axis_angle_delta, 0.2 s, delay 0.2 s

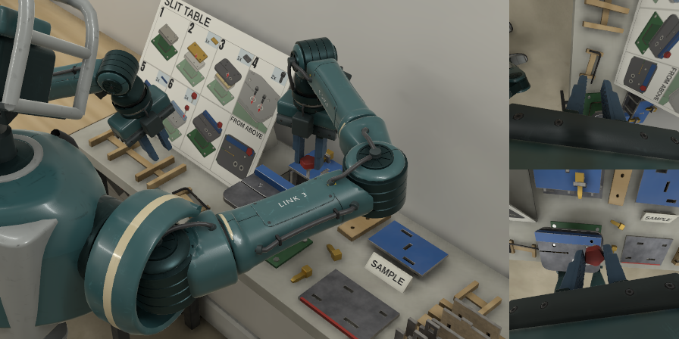R 525 -192 193, 1 0 -100, 5 -100 0, 28. L 452 90 153, 31 -10 -94, 89 -31 33, 22. Base. Camera -498 -694 1070, 67 40 -62, 52 -86 0

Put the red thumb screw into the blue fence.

right position: -0.6 0.7 -2.4; rotation: 0.00 0.00 1.00 28.3; gripper: 0.0
left position: 0.0 0.0 0.0
base: 0.0 0.0 0.0
